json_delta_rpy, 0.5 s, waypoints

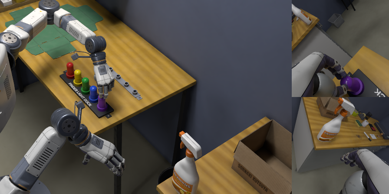R 564 -269 306, 0 0 -100, 100 0 0, 96, tips 15 -12 123, 21 106 124, 4 106 125, -13 107 122, -28 104 102. L 445 272 104, 1 0 -100, -50 87 0, 15, tips 15 -33 124, 24 -61 126, 7 -66 129, -10 -40 66, -21 -39 59. Base. Camera 747 -1085 1393, -5 73 -69, 99 12 5

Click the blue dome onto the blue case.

{"right": {"position": {"x": 0.5, "y": 0.7, "z": 0.5}}, "left": {"position": {"x": -46.2, "y": 46.3, "z": 14.9}, "rotation": {"roll": 0.1, "pitch": 0.3, "yaw": 0.0}, "grip": 0.15, "thumb": {"thumb_x": 0.0, "thumb_y": 1.0, "thumb_z": 0.0}, "index": {"index_x": 0.1, "index_y": -0.2, "index_z": 0.1}, "middle": {"middle_x": -0.2, "middle_y": 5.0, "middle_z": -3.3}, "ring": {"ring_x": -0.1, "ring_y": -0.2, "ring_z": 0.6}, "little": {"little_x": 0.1, "little_y": 0.0, "little_z": 0.7}}, "base": {"forward": 0.1, "left": 0.0, "turn_left": 0.0}}
